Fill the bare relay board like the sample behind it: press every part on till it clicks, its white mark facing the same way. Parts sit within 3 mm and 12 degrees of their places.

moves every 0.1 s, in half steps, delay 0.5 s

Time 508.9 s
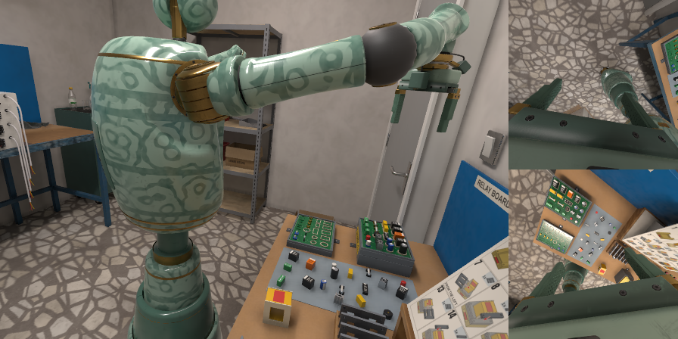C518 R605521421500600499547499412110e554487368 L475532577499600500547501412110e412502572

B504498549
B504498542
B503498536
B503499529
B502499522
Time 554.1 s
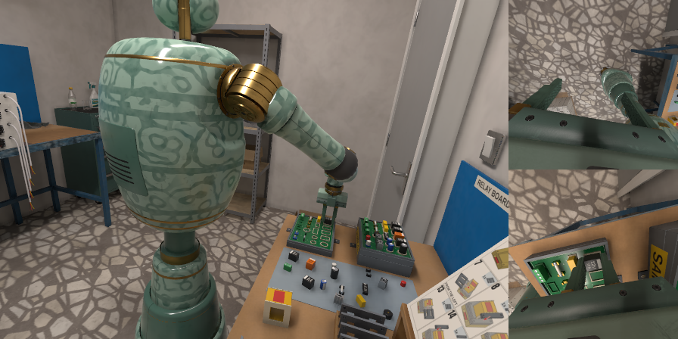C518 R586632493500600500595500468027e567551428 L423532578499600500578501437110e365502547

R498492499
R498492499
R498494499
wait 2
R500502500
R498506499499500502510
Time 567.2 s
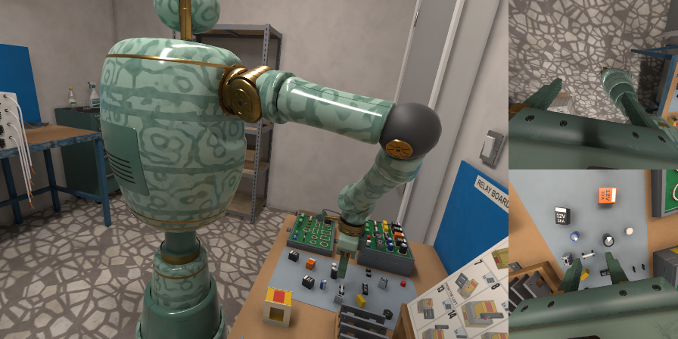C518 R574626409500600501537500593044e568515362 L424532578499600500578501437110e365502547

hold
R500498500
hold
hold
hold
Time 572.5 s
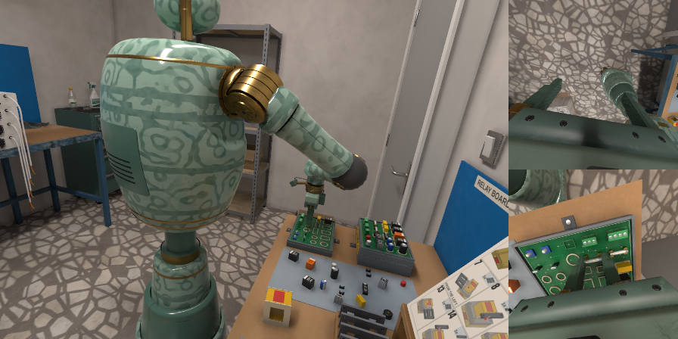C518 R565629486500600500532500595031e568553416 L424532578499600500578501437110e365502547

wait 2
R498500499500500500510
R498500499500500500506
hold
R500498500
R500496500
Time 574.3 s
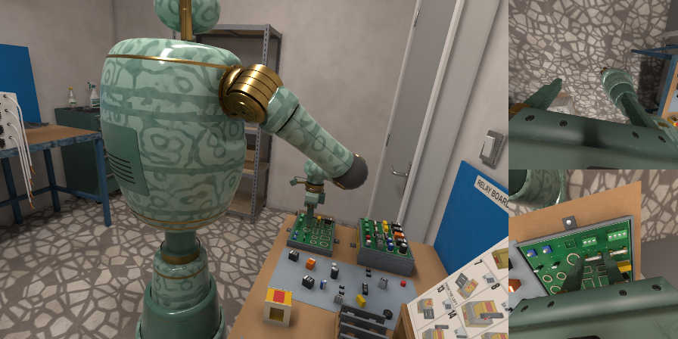C518 R565629486500600500532500595037e569552416 L424532578499600500578501437110e365502547

R498510499
R501520498
R501524498
R501528498
R500528497
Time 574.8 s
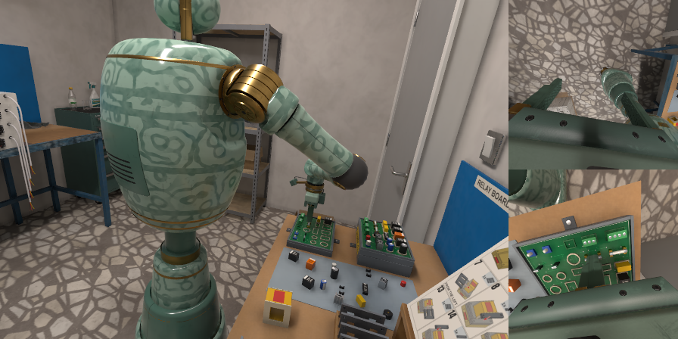C518 R565629486500600500532500595000e569552416 L424532578499600500578501437110e365502547

R500530497
hold
hold
R500490497
R500454493
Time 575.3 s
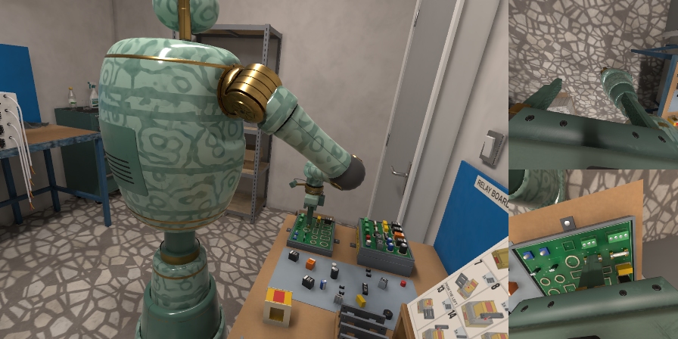C518 R565631486501600501532499595000e568553417 L423532578499600500578501437110e365502547

R506442482502506501500
R507460455500514500524
R516482417500528500500
R525494385500538500500
R528500371499542502500
R528500368499544502500
R527498369500544500500
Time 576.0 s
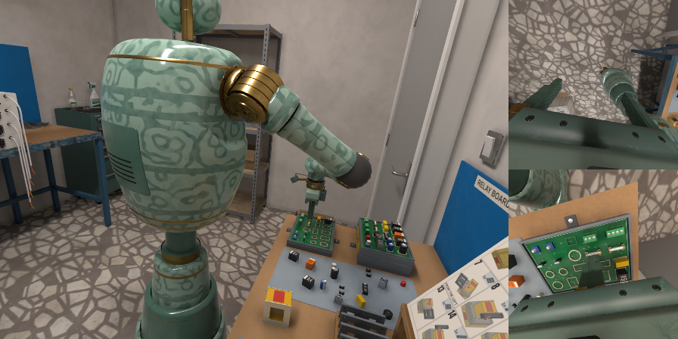C518 R565624485500600500533500594000e570550414 L424532579499600500578501437110e365502547

R527498369500544500500
R527500369500542500500
R528500368499542502500
R528500368499542502500
R527502369500544500500
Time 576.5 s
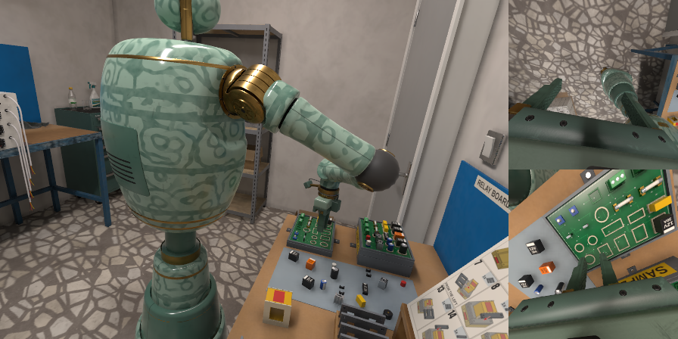C518 R571622457500600500562500579024e573541389 L424532578499600500578501437110e365502547

R527508372500542500500
R525516381500540500500
R521528410500530500500
R512538444500518500500
R507538475500508500500
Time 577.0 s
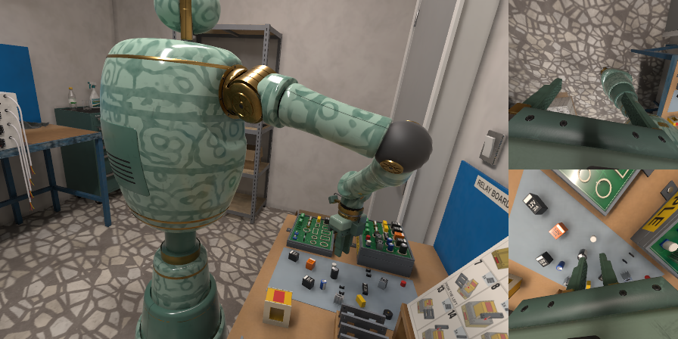C518 R579622423500600500587500549024e570521366 L424532578499600500578501437110e365502547

R500530490
R500516500
hold
hold
hold
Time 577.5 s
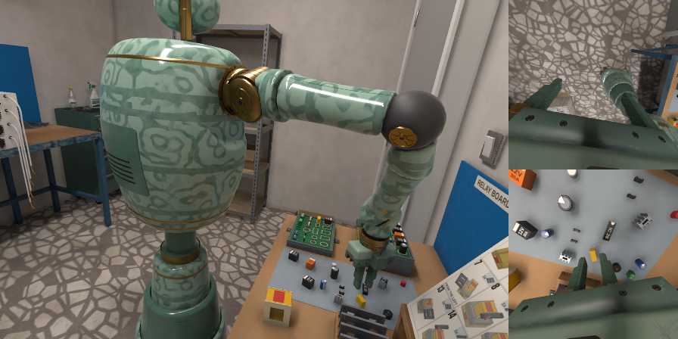C518 R584628397500600500598500521024e567511360 L424532578499600500578501437110e365502547

hold
R500510500
R500520500
R500526500
R500526500
R498516499
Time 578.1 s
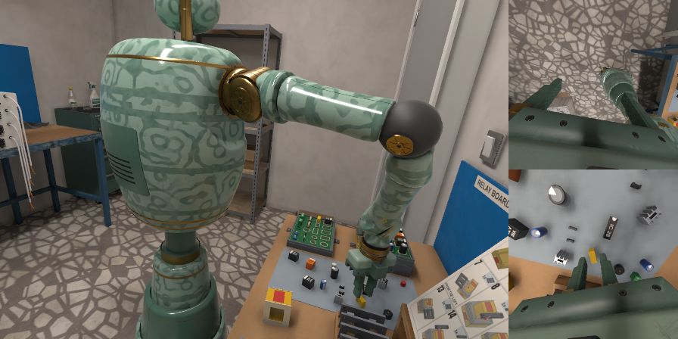C518 R584632395500600500598500520024e568515361 L424532578499600500578501437110e365502547

R498506499
hold
R500500500
R501500498500498500476
hold
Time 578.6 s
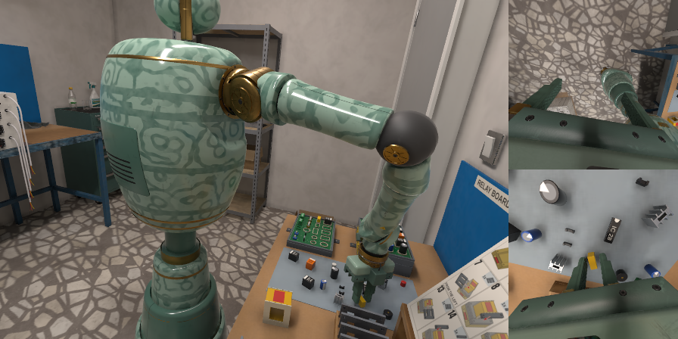C518 R584637396500600500598500520024e568519362 L424532578499600500578501437110e365502547

R500500500500500500500
hold
hold
hold
R500462500
R498428503
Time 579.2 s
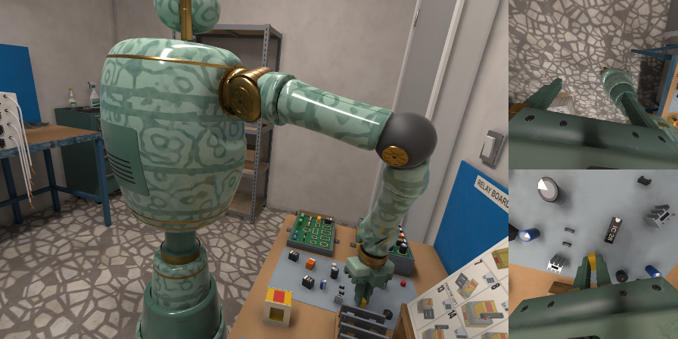C518 R584638395500600500598500521011e568520362 L424532578499600500578501437110e365502547

R497428520500504500500
R493454545500508500500
R490480583500514500500
R487494613500518500500
R485500632500520500500
R485500635500522500500
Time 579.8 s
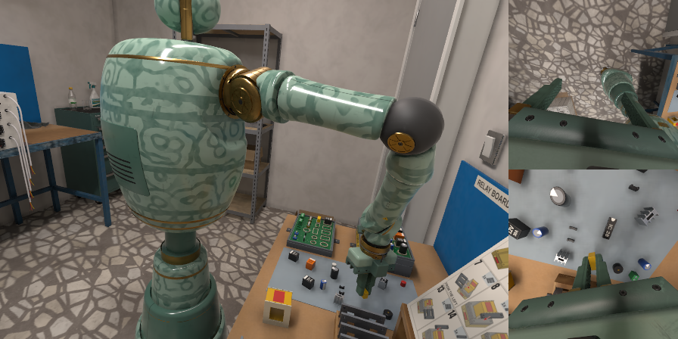C518 R584629396500600500598500520011e568513361 L424532578499600500578501437110e365502547

R486500633502522501500e518576569
R485500632502522501500
R486500630501522498500
R485500632501522498500
R486500633501522498500
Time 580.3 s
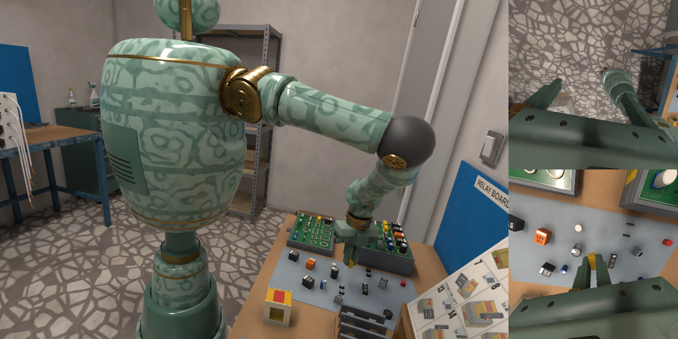C518 R581625422500600500600500506011e570521365 L424532578499600500578501437110e365502547

R485500632500522500500
R486502627500522500500
R487504619501520498500
R489508590501514498500
R493512555501510498500
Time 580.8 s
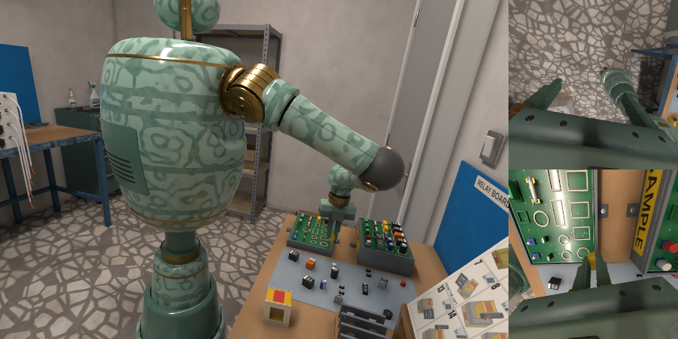C518 R578625456500600500599500486011e573540386 L424532578499600500578501437110e365502547

R497518523
R501522506
R500516497
R498506499
hold
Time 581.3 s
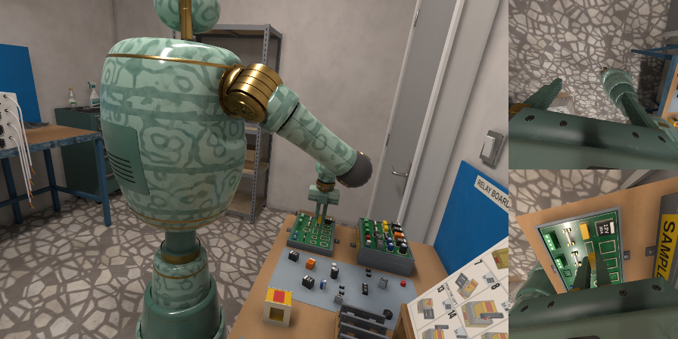C518 R574626485500600499595500470011e570550414 L424532579499600500578501437110e365502547

hold
hold
hold
hold
R500502500
R501504498
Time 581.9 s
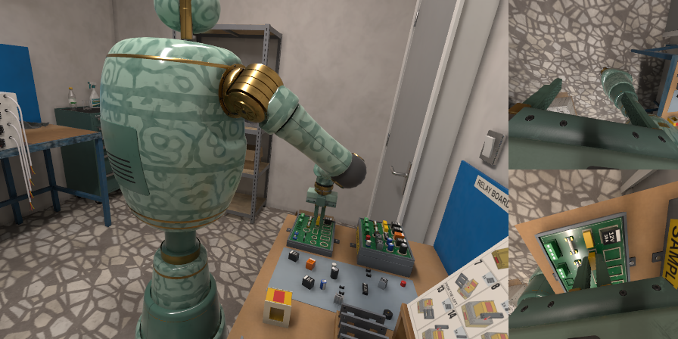C518 R574629487500600500595500468011e568552418 L424532578499600500578501437110e365502547

R501506498
R500508500
R498510499
R498510499
hold
R500504500
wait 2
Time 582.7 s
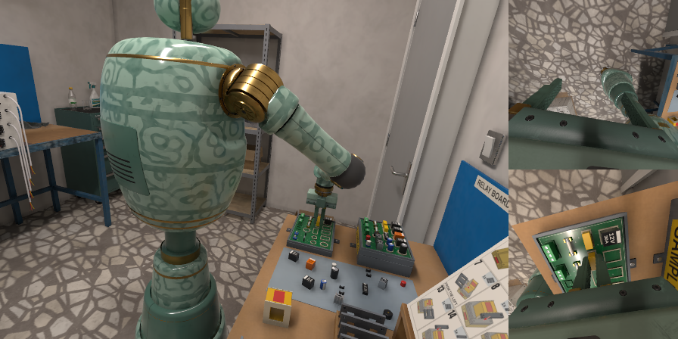C518 R574631487500600500595500468011e568553418 L424532578499600500578501437110e365502547

R500510500
R500516500
R500522497
R500528497
hold
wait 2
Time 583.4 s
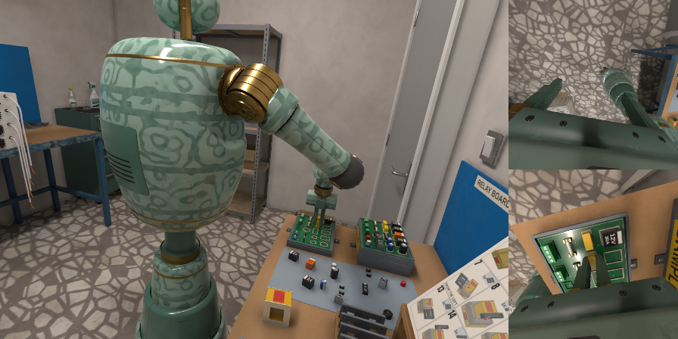C518 R574632487500600500595500468011e567553419 L424532578499600500578501437110e365502547

hold
hold
R498510499
R498496499
R498492499
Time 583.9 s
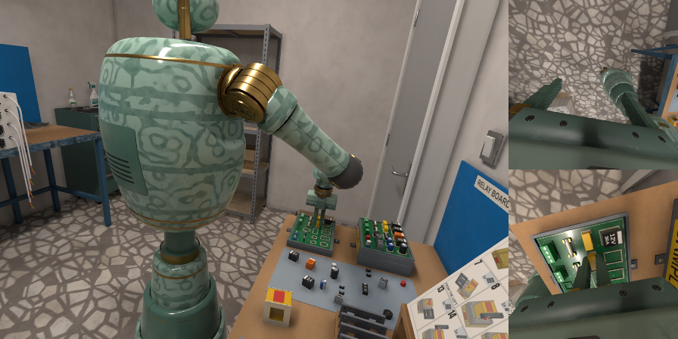C518 R574632487500600500595500468011e567553419 L423532578499600500578501437110e365502547

hold
R498494499
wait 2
R500502500
R500506500499500502510
R498506499499500502506
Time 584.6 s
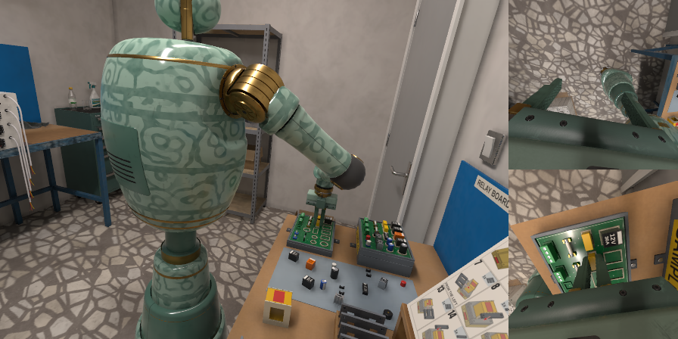C518 R574632487500600500595500468011e568553418 L424532578499600500578501437110e365502547

hold
hold
hold
hold
R500474500
